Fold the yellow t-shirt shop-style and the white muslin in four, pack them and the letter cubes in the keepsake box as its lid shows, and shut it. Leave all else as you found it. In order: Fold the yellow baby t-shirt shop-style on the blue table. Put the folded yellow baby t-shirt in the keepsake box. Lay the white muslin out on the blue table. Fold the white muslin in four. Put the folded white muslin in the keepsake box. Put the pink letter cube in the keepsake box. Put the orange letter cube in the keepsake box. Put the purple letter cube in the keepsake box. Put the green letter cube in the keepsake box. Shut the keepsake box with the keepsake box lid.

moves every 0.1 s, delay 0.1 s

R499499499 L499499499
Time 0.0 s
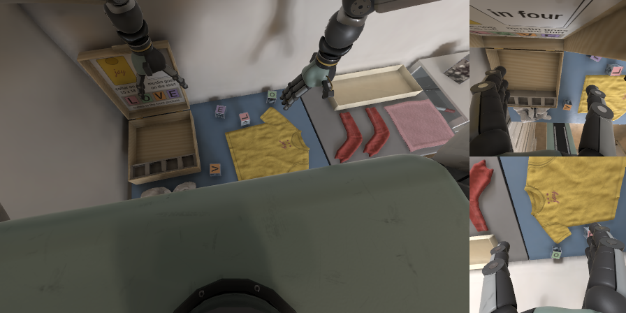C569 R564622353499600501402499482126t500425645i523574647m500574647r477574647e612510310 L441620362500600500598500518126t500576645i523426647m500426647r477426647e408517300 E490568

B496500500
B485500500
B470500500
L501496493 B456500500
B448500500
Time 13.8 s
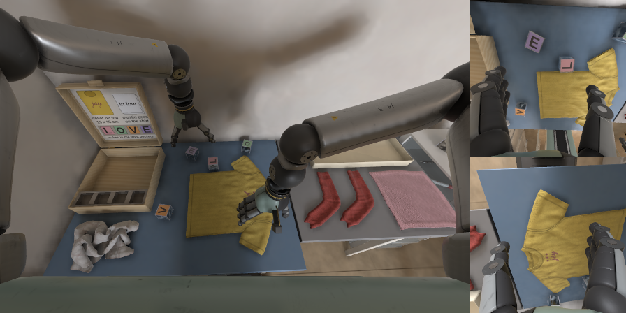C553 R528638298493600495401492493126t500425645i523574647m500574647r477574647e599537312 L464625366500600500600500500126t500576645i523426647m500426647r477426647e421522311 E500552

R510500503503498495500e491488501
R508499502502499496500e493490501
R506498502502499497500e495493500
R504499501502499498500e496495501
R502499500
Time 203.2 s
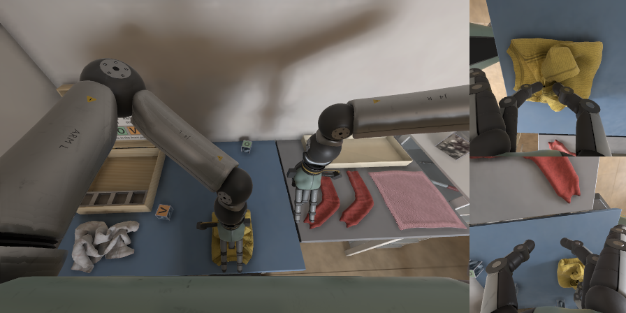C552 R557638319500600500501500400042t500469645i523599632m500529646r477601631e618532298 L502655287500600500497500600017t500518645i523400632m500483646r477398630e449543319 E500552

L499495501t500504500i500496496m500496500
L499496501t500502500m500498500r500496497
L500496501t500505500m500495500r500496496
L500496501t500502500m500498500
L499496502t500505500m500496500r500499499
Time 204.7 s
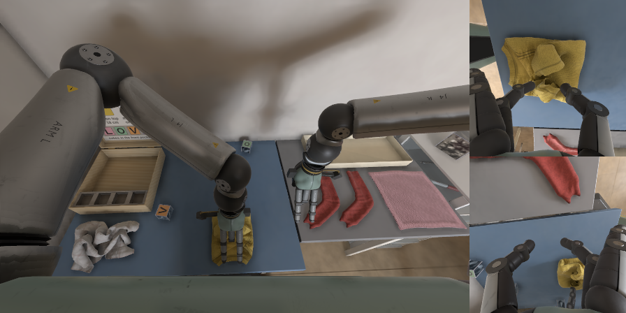C552 R557638319500600500501500400042t500469645i523599632m500529646r477601631e618532298 L502649293500600500497500600045t500532645i523400631m500469647r477397629e446538319 E500552

Lt500511500m500490500
hold
hold
Lm500498500
L499499502t500501500
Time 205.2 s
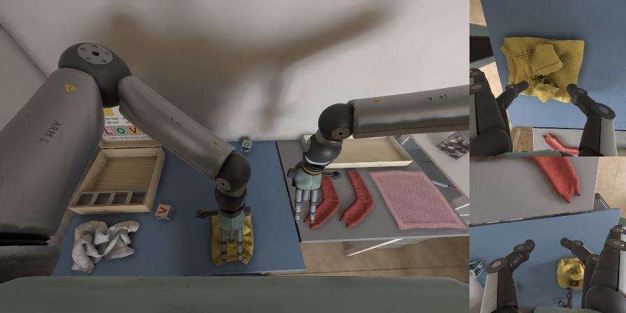C552 R557638319500600500501500400042t500469645i523599632m500529646r477601631e618532298 L502649293500600500497500600065t500542645i523400631m500460647r477397629e446538319 E500552

L499497512504500500500
L499496523507500500500t500499500m500501500
L500496527508500500500
L500495527509500500500i500498498
L499495527509500500500i500496496
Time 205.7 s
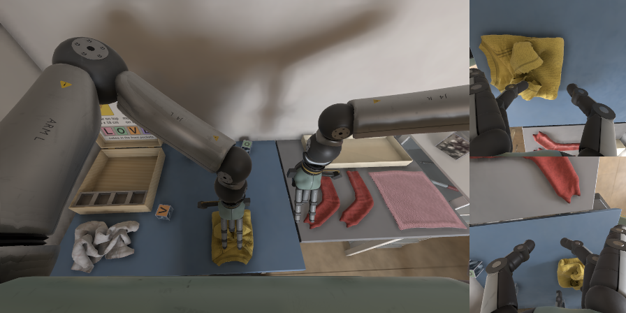C552 R557638319500600500501500400042t500469645i523599632m500529646r477601631e618532298 L502647307500599514498486599064t500542645i523400632m500460647r477397629e446535318 E500552

L499495527509500500500i500497498
L499495527509500500500t500496500i500498498m500506500r500502502e499493499
L499495527508500500500t500499500i500498498m500501500r500501500e502492498
L499495527508500500500t500497500i500500499m500505500r500501501
L499495527509500500500t500499500i500499499m500499500r500499499
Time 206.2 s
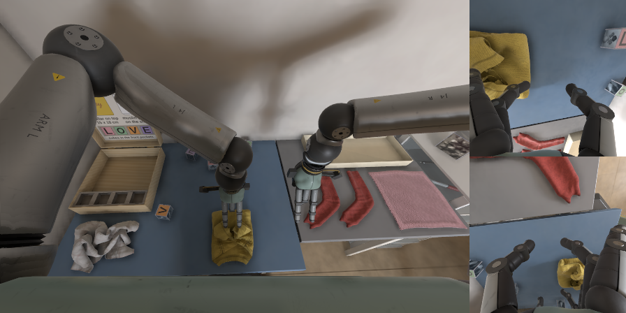C552 R557638319500600500501500400042t500469645i523599632m500529646r477601631e618532298 L502645321499596527497473596060t500540645i523398630m500463647r477399630e446531317 E500552

L499496526509500500500
L499496524508500499500
L499497514
hold
hold
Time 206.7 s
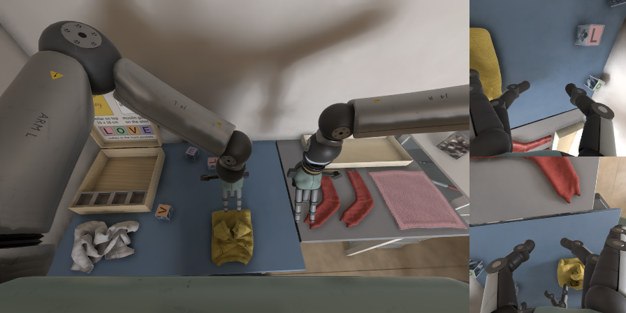C552 R557638319500600500501500400042t500469645i523599632m500529646r477601631e619532298 L502644331500593537497463593059t500539645i523397629m500462647r477398629e446530317 E500552

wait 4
L499500498
hold
hold
L499500499
L499507502
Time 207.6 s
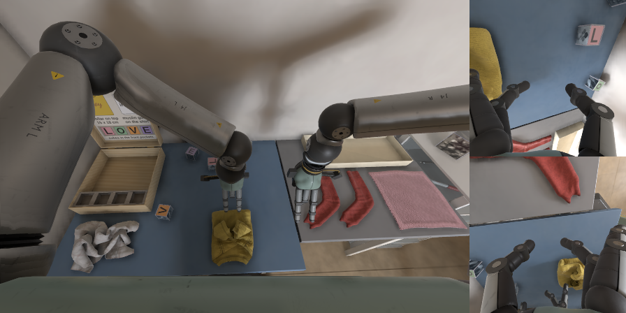C552 R557638319500600500501500400042t500469645i523599632m500529646r477601631e618532298 L502644331500593537497463593060t500539645i523397629m500462647r477398629e446531317 E500552

L499515504501500500500
L499518504
L499515502
L499510499500499500500
L499506497
